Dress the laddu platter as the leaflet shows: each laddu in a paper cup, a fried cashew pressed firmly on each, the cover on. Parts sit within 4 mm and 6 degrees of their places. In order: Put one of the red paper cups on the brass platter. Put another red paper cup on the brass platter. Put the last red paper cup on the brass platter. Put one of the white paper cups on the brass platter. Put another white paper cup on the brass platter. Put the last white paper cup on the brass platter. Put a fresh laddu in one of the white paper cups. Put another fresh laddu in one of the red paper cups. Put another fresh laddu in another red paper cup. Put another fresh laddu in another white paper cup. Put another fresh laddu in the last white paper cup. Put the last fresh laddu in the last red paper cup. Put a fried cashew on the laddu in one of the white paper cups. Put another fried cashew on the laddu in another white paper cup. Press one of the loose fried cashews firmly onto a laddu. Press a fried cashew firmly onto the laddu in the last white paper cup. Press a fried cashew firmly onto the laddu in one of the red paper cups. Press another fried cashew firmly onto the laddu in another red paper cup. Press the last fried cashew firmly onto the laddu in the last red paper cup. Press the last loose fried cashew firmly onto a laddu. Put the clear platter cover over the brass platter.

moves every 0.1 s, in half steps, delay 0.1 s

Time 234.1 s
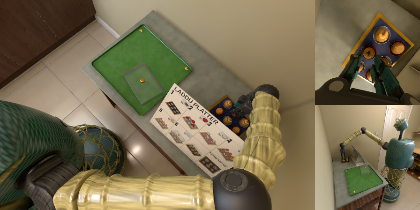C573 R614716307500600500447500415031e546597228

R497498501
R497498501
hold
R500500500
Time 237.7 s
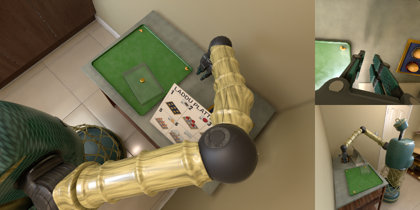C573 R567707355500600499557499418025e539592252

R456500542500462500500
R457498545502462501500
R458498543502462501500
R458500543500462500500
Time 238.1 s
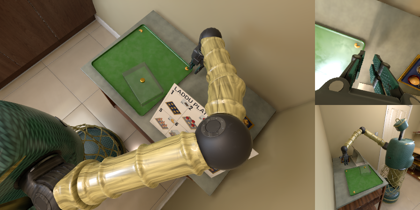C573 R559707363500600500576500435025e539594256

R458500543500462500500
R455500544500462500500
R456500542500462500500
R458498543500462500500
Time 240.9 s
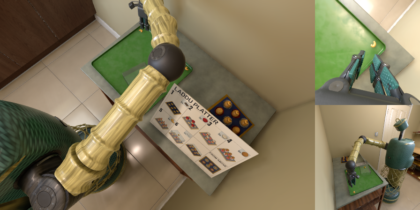C573 R491712432500600500535501594025e513620317

R485538515
R497526503
R501516498
R500508500500500500500
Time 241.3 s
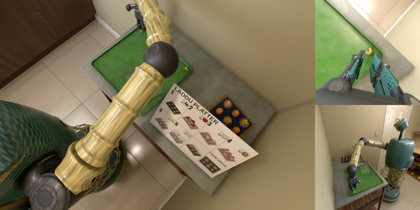C573 R488719435500600500534500594025e509625322

R500504500
hold
hold
hold
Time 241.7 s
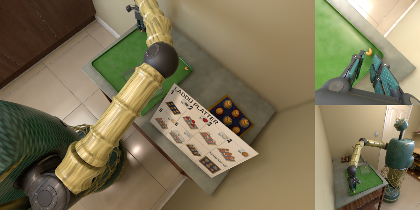C573 R488720435500600500534500594025e509626322

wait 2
R502500501
hold
R500500500
hold
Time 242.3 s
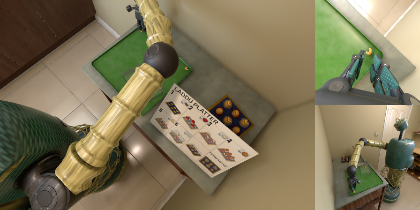C573 R488720435500600500534500594025e509626322

hold
R498508499500502500500
R498518499500504500500
R497530501500506500500
R497532501500506500500
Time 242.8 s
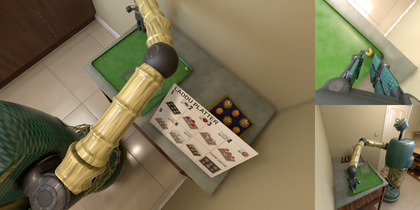C573 R488722435500600500535500594025e509627323

R496528500
R498518499
R498512499
R500506500
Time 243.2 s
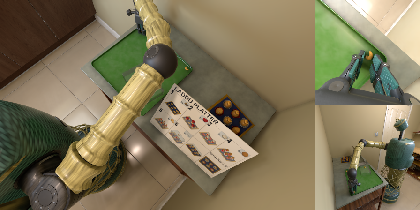C573 R488728435500600500538500593025e509630324

hold
R500500500
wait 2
R500500500500500500485
hold
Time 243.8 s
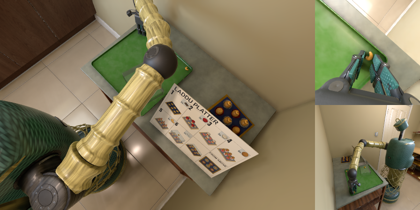C573 R488729435500600500538500593025e509631324

hold
hold
R498492499
R498480499500500500493e496482498
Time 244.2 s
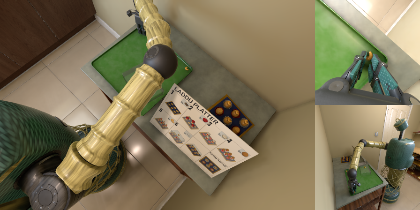C573 R488729435500600500538500593016e509631324

R504458495500500500504
R513434486
R527424466500504500500
R542428446500508500500
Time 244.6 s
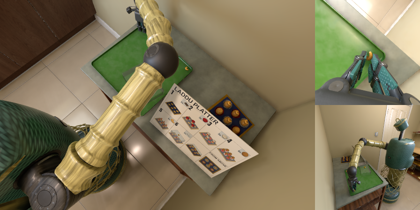C573 R489721434500600500538500593016e510625321

R554444434500516500500
R557462431499528502500
R552480437499534502500
R546488448497538501500e524468454
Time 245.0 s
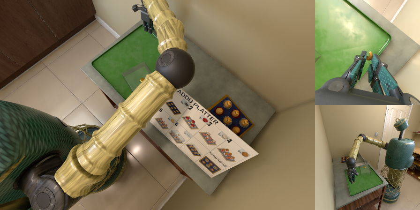C573 R501708420500600501552499585016e522612304

R538494455497538501500
R533494457500536500500
R536496456500538500500
R536496456500538500500
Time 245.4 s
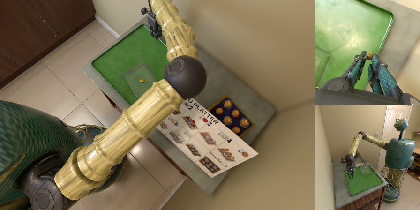C573 R508706411500600501571499570016e525608298

R535500458499538502500
R534500460499536502500
R535500458500536500500
R535498458500538500500
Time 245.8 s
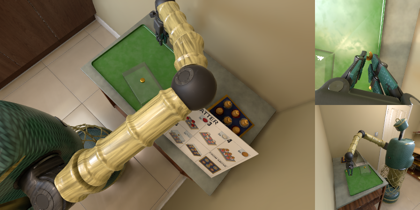C573 R516706402500600501588500548016e529604290

R535498458500538500500
R535500458498536499500
R535500458498536499500e507480468
R534498460500538500500e505478467
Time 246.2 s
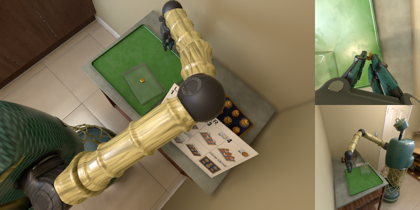C573 R524706393500600501598499522016e532600282

R533498457499538502500e508482466
R535500458499538502500
R535500458500538500500
R535500458500536500500
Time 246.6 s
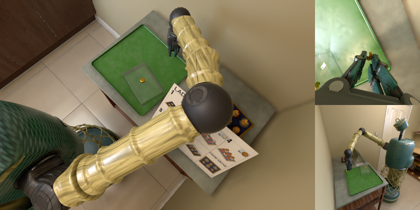C573 R531706384500600500600500493016e534596274

R533498457500536500500
R535500458500538500500
R535500458500538500500
R534498460498536499500
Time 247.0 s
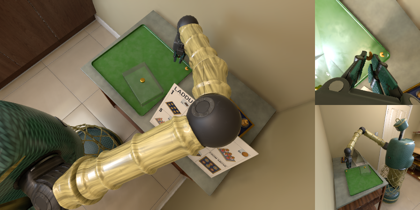C573 R540706374500600501593500462016e536593265

R535498458498538499500
R535498458500538500500
R533500457500536500500
R535500458500536500500e499484471
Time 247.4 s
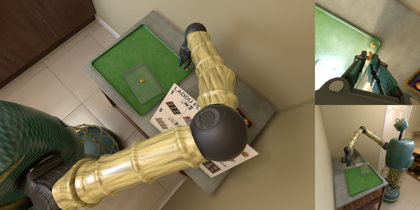C573 R547706366501600500580500441016e536591260

R534498460500538500500e498484473
R532500459499538502500e500488474
R535500458500536500500
R535500458500536500500
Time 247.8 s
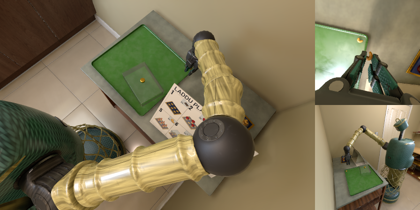C573 R554706357500600501561500421016e537588253

R535498458500538500500
R535498458498538499500
R533500457498538499500
R535500458500538500500
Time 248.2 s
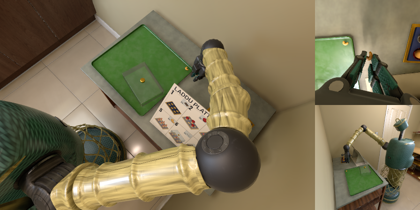C573 R563706346500600500533500406016e537585246

R535498458500536500500
R535498458500536500500
R534498460500538500500
R532498459500538500500
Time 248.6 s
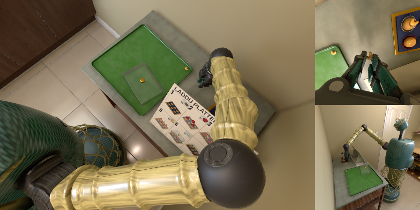C573 R570706338500600501509501400016e537584241

R533500457500536500500
R535500458498536499500
R535500458498538499500e494490489
R534500460500538500500e495490487
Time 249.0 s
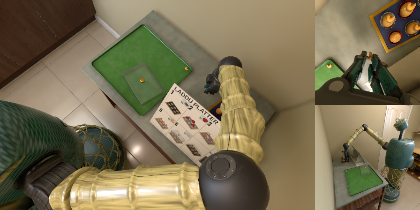C573 R577706329500600501481501402016e536582236

R532498459500536500500e495492485
R533498457500536500500e495492485
R535500458500538500500
R534500460500538500500
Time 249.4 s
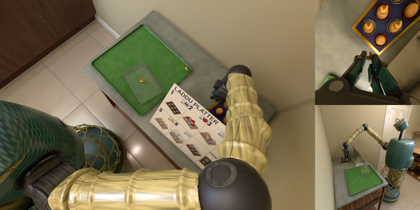C573 R585706320500600501455501411016e535581233

R535498458498538499500
R535498458498538499500
R533500457500536500500
R533502457500536500500
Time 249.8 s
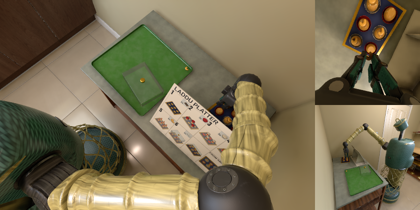C573 R593706310500600500429500430016e535580229

R539502453500538500500
R543502449500538500500
R550506438500534500500
R560512430500526500500
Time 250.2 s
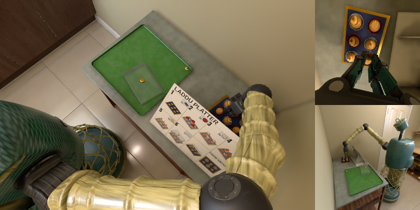C573 R602707300500600500412500452016e536581225

R556520433500518500500e515522476
R543530449
R525528471
R509524489
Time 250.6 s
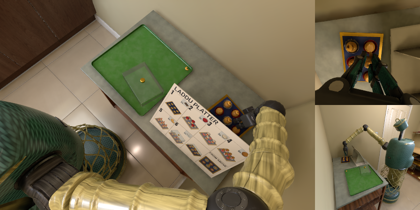C573 R613711288500600501408500462016e539585221

R499516497
R497510501
R497504501
hold
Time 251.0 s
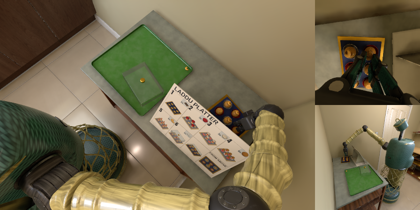C573 R614716286500600500408500462016e540587221

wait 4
R497498501
hold
hold
R499498502
hold
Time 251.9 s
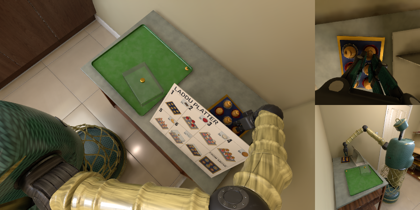C573 R614716286500600500408500461016e540587221

hold
R498506499
R499512497
R499514497
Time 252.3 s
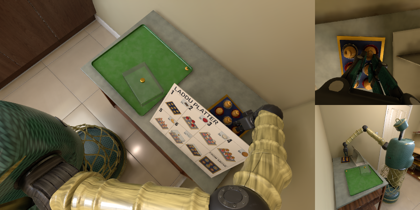C573 R614717286500600500408500461016e540587221

R498514499
R497510501
R497506501
hold
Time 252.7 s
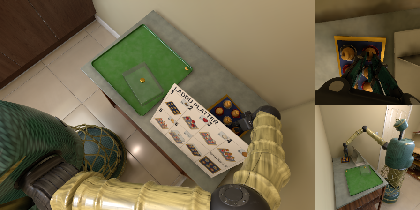C573 R614720286500600500408500461016e541589222

R500500500
hold
hold
R497498501500500500512
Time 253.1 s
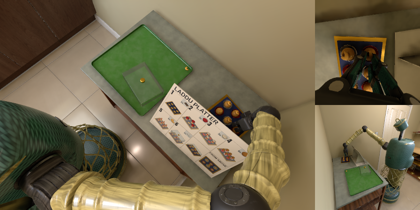C573 R614720286500600500408500461016e541589222

hold
hold
hold
R500496500
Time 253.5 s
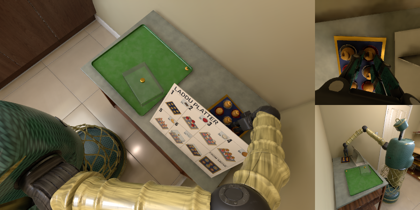C573 R614720286500600500408500461028e541589222

R500484500
R498474499
R496478498
R497490497
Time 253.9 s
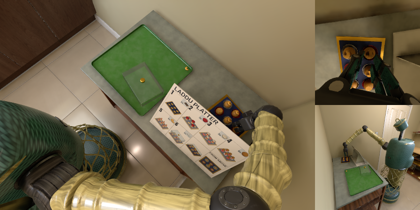C573 R614716286500600501408500461028e540588221

hold
hold
R499498502500500500472
hold
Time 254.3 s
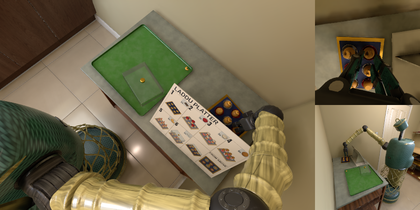C573 R614716285500600500408500461023e540587220

hold
hold
R498500499
R498510499
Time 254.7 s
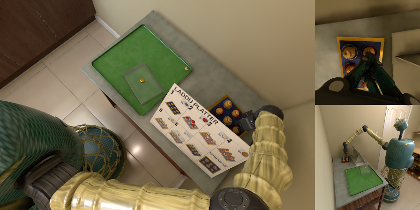C573 R614716286500600500408500461000e540587220

R498518499
R499520502
R499514502
R498512499
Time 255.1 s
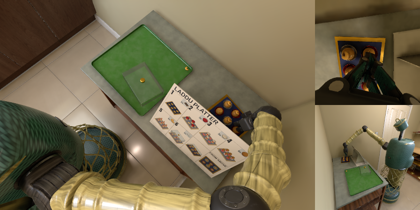C573 R614719286500600500408500461000e541589221

R498514499
hold
hold
R500504500
R500492500
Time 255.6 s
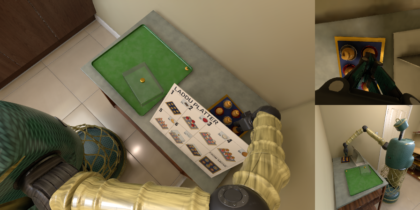C573 R613719286501600500408501461000e541589221

R498480499
R495470502
R483460521
R470456541500494500536
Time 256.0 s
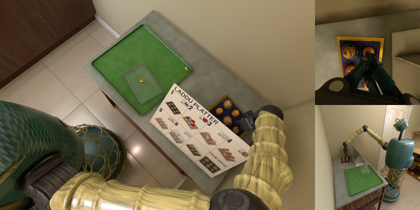C573 R613714286500600501408500462000e540587220

R460464555498482499500e483472525
R455476561498472499500e487480527
R456486559500466500500e493490521
R460492553500464500500
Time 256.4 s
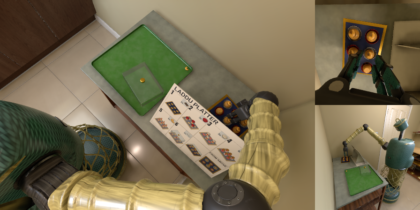C573 R603708299501600500416500445036e536581225

R465494548500462500500
R465494548500464500500
R465496548500464500500
R462496549500464500500
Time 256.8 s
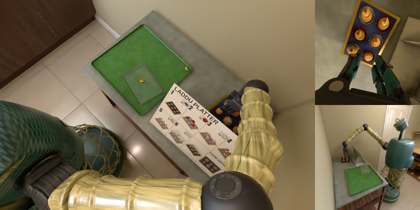C573 R597707308501600500432500427036e536581228

R464498550500464500500
R464498550502464501500
R465500548502464501500
R465500548500462500500
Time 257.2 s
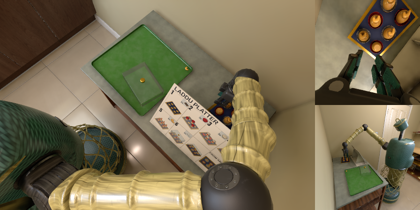C573 R589706319500600500454500411036e537582232

R465498548500464500500
R463498547500464500500
R463498547500464500500
R464498550500464500500e499504528
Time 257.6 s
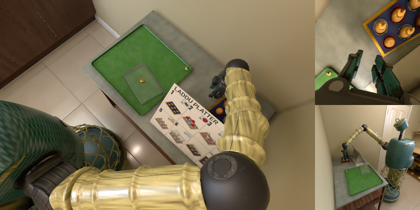C573 R581706330500600500483500401036e538584237

R464500550500464500500e498504530
R463500547500464500500e500508526
R465500548500464500500e501510524
R465500548502464501500e502510527
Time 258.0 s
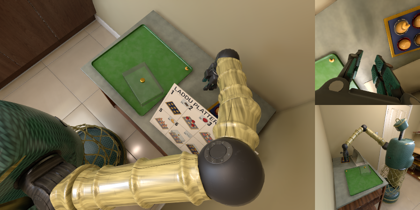C573 R574706339500600500507500400036e537585242

R465502548500464500500e502510527
R465500548500464500500e501510529
R465502548500464500500
R465504548502464501500
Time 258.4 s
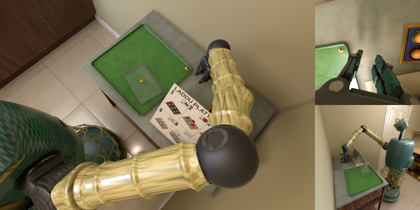C573 R567707350500600500534500406036e537587249

R464506550502464501500
R461510551500464500500
R456518559501468498500
R454528563501476498500
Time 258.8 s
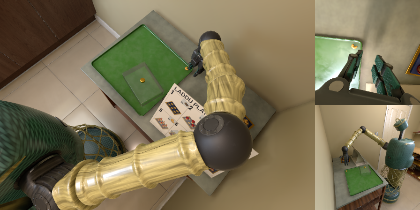C573 R557710362500600500560500420036e537592259

R464536550500486500500
R477542529
R491536511
R497522503
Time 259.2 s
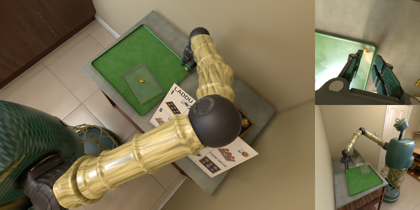C573 R552717370500600499565499424036e536596267

R497512501
R500506500
R500504500
hold
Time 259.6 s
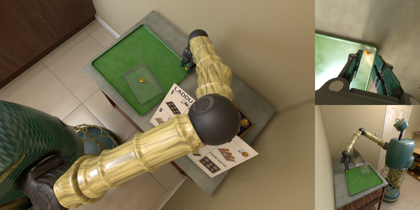C573 R552720370500600500565500424036e537597269

hold
hold
R499504502500496500464
R499514502500492500500
R499524502500490500500
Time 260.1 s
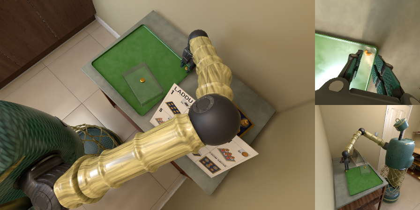C573 R552720370500600500566500425031e537598269

R498528504500492500500
R498524504500494500500
R497518501
R498510499
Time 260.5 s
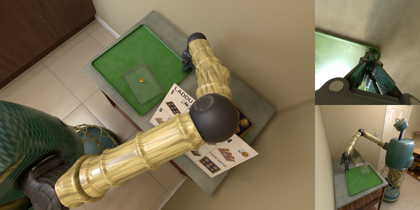C573 R552726371500600500570500429000e538601271

R498506499
R500504500
hold
hold
